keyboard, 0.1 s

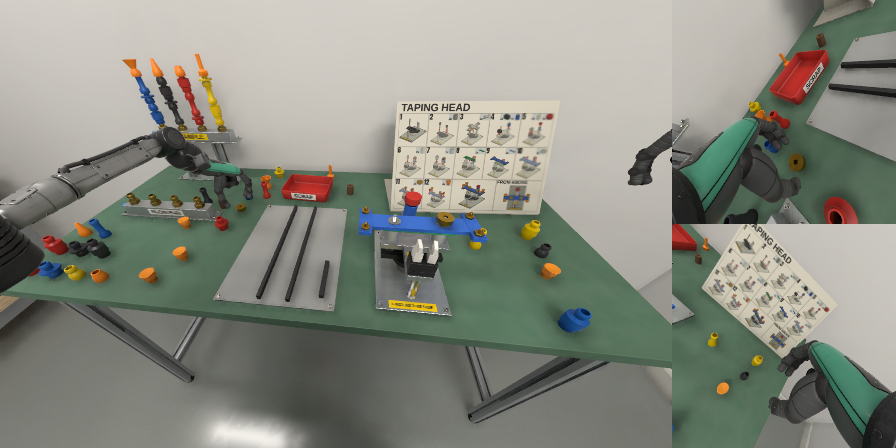R 508 193 305, 0 100 -1, -5 1 100, 40, tips 15 19 124, 23 74 126, 7 75 125, -10 41 66, -21 39 60. L -301 371 555, 0 100 -1, -59 -1 -80, 51, tips 15 -13 124, 24 -80 125, 6 -80 125, -10 -40 66, -21 -39 60. Base. Head 7 31. Camera 409, -1 65 76, 100 2 0

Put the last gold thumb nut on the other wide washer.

R> x1 L> f5
